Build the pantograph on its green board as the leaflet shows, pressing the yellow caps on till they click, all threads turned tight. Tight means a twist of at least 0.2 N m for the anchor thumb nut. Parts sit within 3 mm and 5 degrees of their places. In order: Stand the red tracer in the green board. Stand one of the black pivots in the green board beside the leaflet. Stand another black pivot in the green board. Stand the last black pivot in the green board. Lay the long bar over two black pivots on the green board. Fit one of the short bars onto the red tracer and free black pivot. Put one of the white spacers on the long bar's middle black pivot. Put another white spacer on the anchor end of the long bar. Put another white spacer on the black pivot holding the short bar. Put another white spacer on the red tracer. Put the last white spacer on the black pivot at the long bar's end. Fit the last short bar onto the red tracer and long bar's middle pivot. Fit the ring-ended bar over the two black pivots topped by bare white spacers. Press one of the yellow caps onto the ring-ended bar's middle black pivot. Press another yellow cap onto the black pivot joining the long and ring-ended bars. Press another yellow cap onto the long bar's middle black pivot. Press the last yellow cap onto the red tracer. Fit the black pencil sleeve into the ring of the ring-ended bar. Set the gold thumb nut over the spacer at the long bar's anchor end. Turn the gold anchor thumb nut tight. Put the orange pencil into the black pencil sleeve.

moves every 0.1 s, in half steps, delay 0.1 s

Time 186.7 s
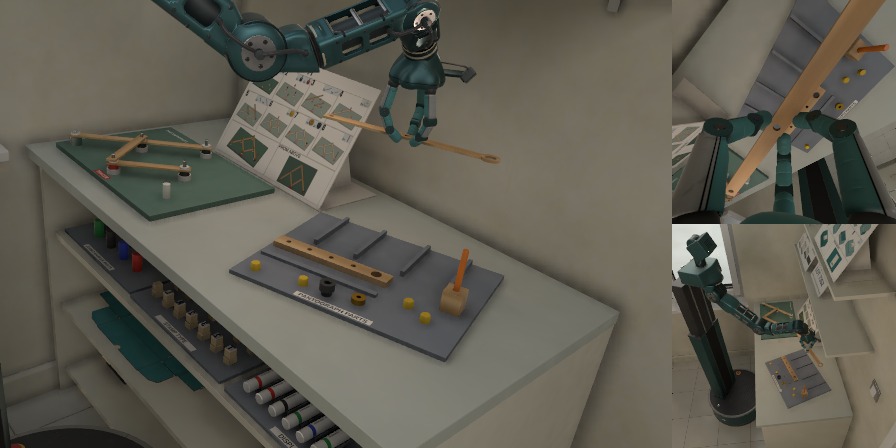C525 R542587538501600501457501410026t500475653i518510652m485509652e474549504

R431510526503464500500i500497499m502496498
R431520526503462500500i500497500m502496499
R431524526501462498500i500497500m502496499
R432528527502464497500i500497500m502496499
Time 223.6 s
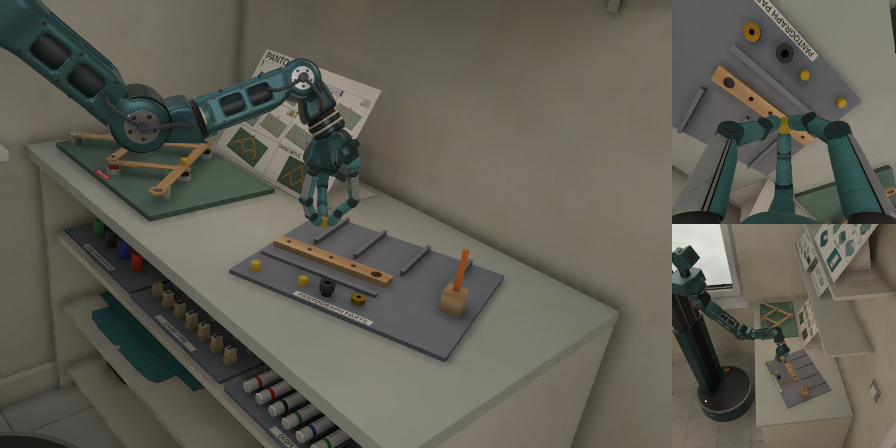C525 R509622515501600500405501531012t500487652i513507651m487507652e433580497

B501500529
B500500540
R493496502 B500500549
B500500557
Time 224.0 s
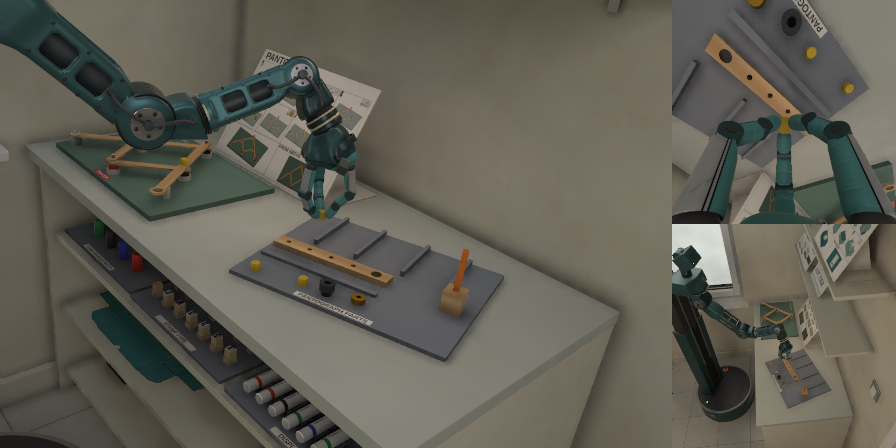C525 R507622527500600500403500524012t500487652i513507651m487507652e431580503

B500500565
B500500571
R500500503 B500500575
B500500577
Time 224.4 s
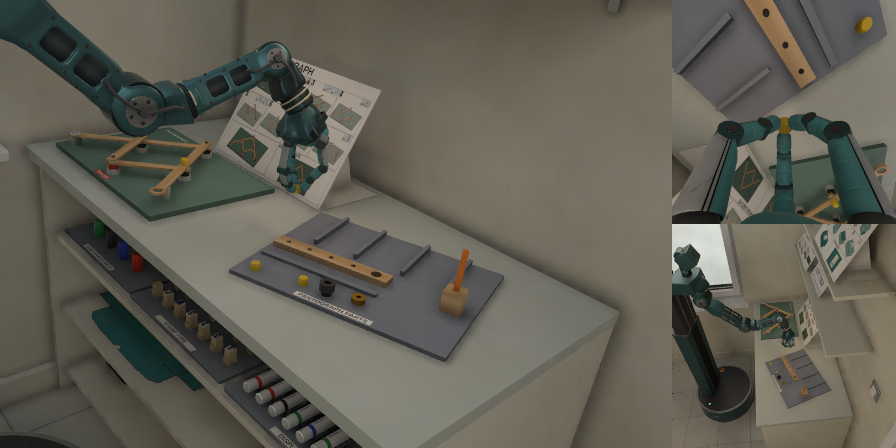C525 R493622554500600500400500505012t500487652i513507651m487507652e423580516

B500500578
B500500577
B500500575
B500500570
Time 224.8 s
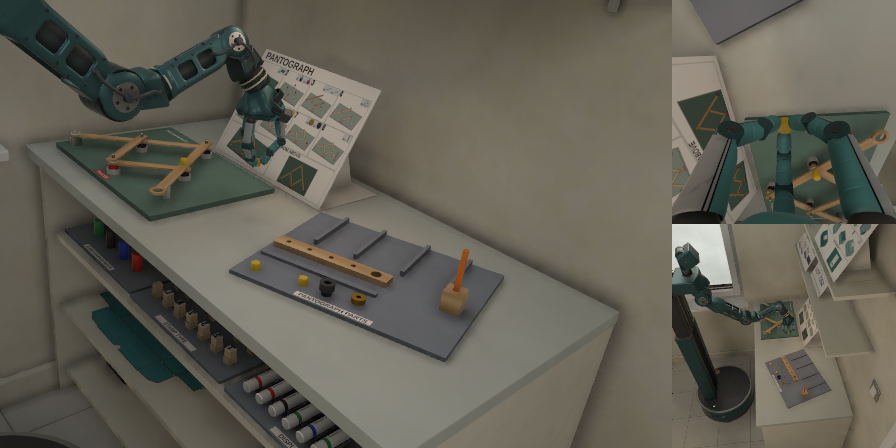C525 R468622584500600500402500481012t500487652i513507651m487507652e410580531

B500500564
B500500556
R501500498 B500500547
R502500497 B500500537
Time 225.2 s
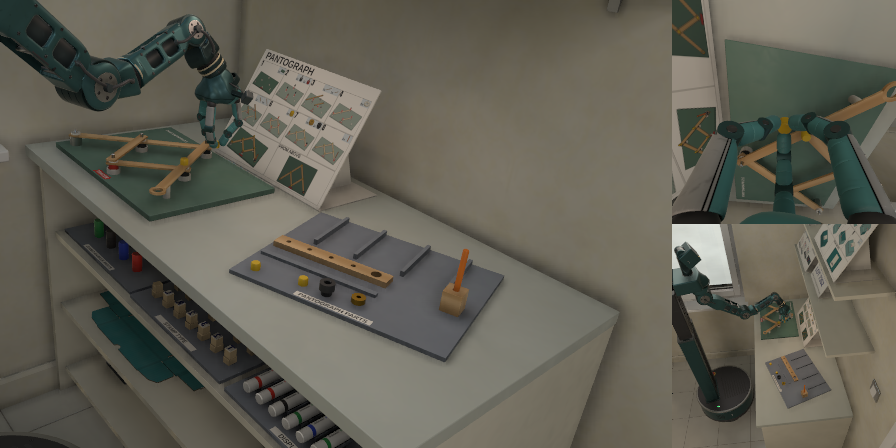C525 R441622605500600500408500461012t500487652i513507651m487507652e395580541

B500500526
B500500515
R504500498 B502500505
B513500500
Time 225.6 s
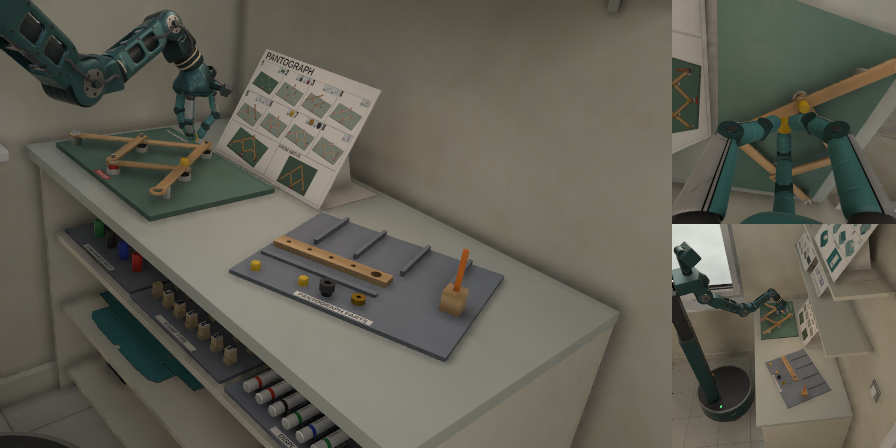C525 R432622610500600500411500454012t500487652i513507651m487507652e391580543

B529500499
B543500499
B550500500
B551500500
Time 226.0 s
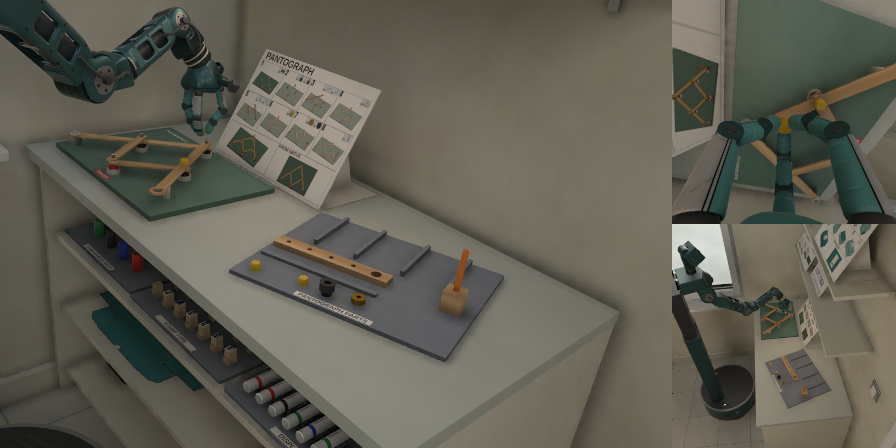C525 R439622621500600500411500455012t500487652i513507651m487507652e399580558

B545500500
R496494495 B533500500
B516500500
hold
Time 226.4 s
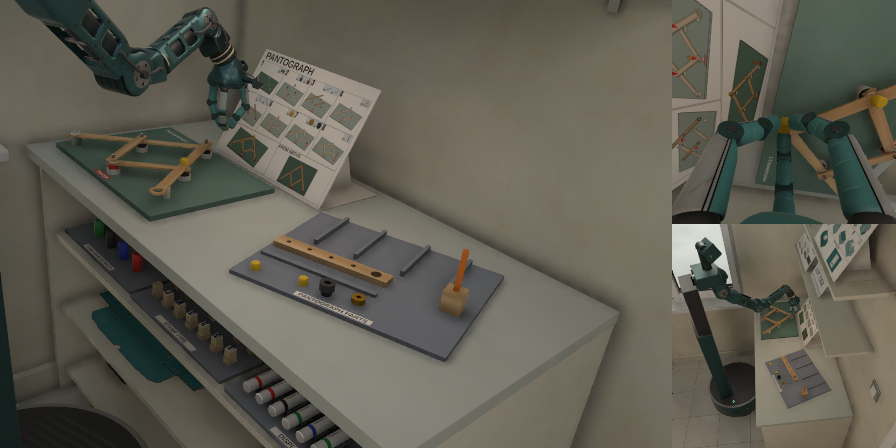C525 R447623637500600500411500455012t500487652i513507651m487507652e405580570

hold
R487480498500502500500 B501500500
R475474506500504500500
R460490517500506500500
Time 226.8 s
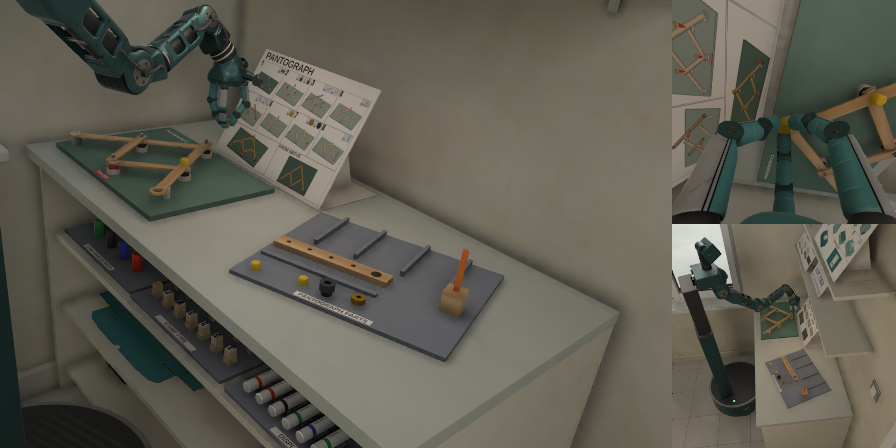C525 R446620637500600500411500455012t500487652i513507651m487507652e406580571

R444512518500506500500
R449528512500506500500
R462540507
R480538503
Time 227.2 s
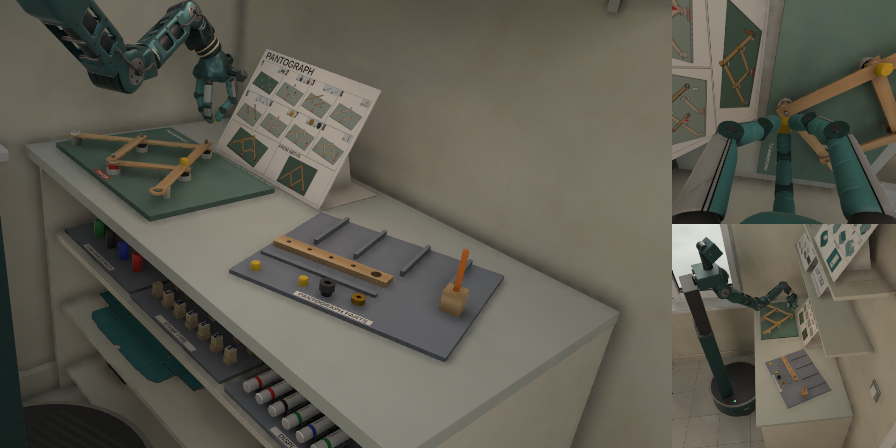C525 R435623641500600500409500459012t500487652i513507651m487507652e400581572

R493528502
R500516503
R499508502
R498502499i489494494m513492492
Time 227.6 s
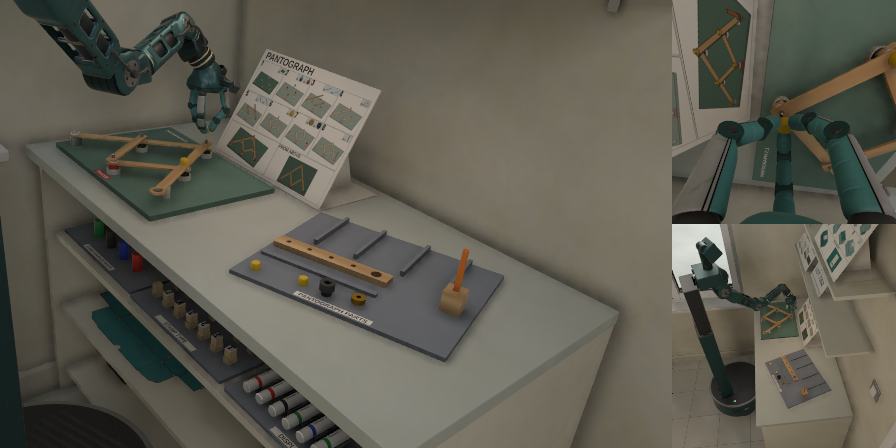C525 R434628642500600500409500459012t500487652i513507651m487507652e399582572

hold
hold
hold
R502502501
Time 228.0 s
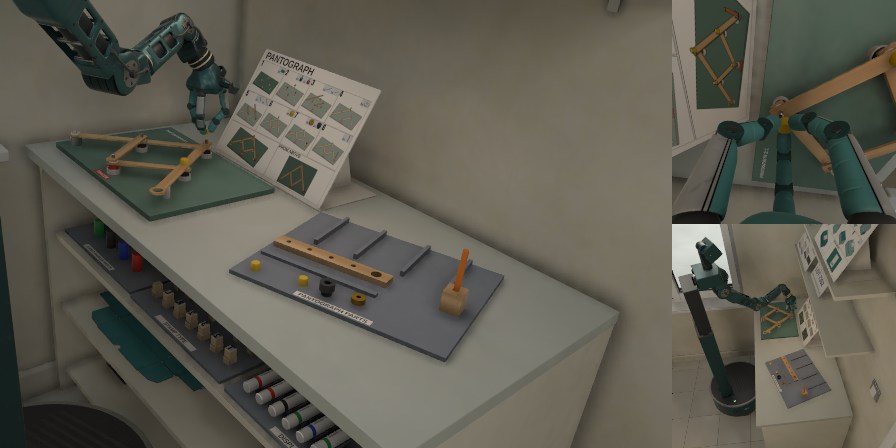C525 R433629641500600500409500459012t500487652i513508651m487507652e399582572

R503506502
R506508505
R505508504500502500500
R502510501
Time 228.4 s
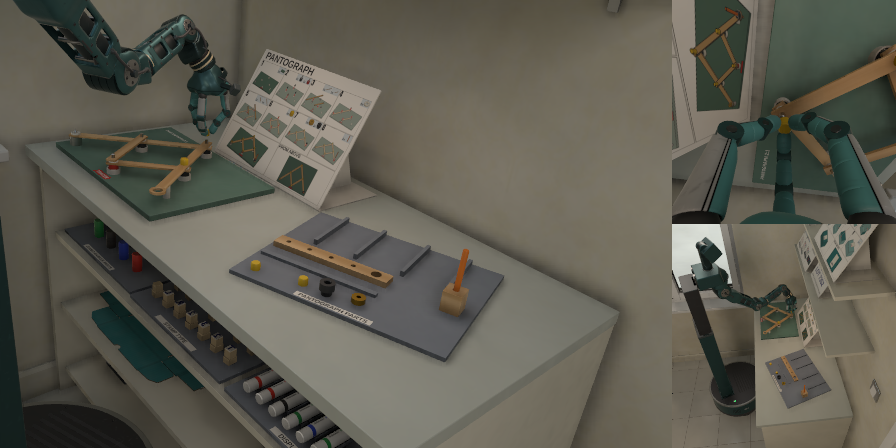C525 R434630642500600500409500459012t500487652i513508651m487507652e399581572

R500512500
R500512500
R500512500
R500512500
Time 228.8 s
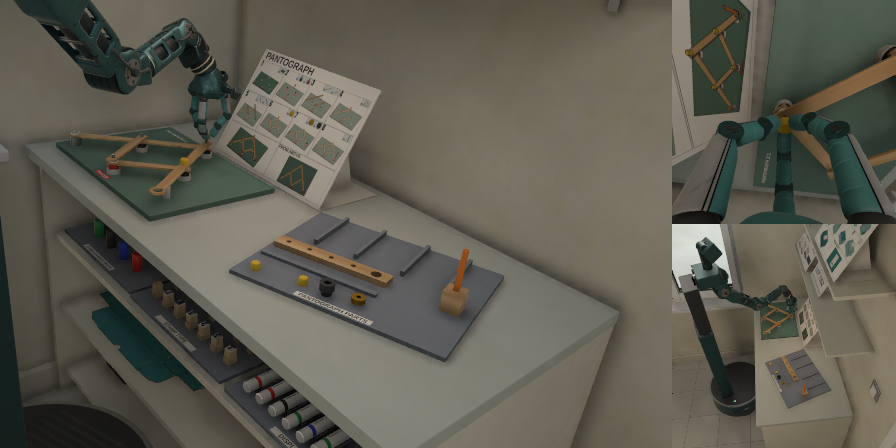C525 R434632642500600500408500460012t500487652i513508651m487507652e399581572

R500510500
hold
hold
hold
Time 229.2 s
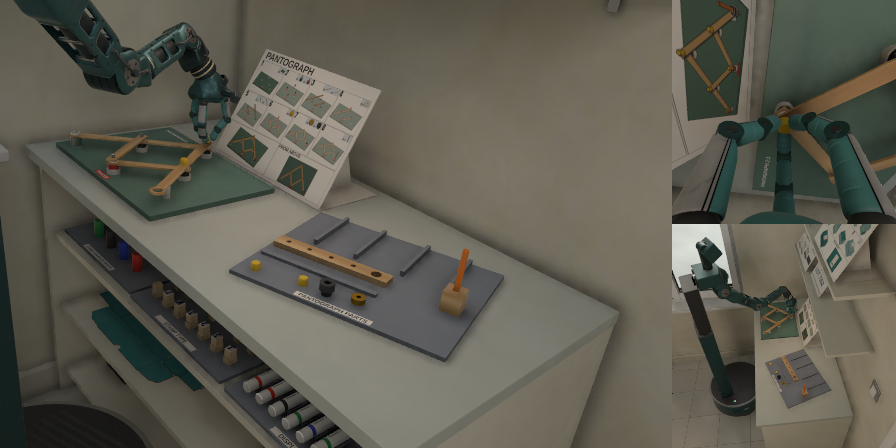C525 R434634642500600500408500460012t500487652i513508651m487507652e399581572

Rt500512494i485491492m516490490
R500502500t500522487i473484481m527483479
R498508499t500530480i465480470m535479468
R496516499t500530479i465480469m536479467
R495522496m535479468
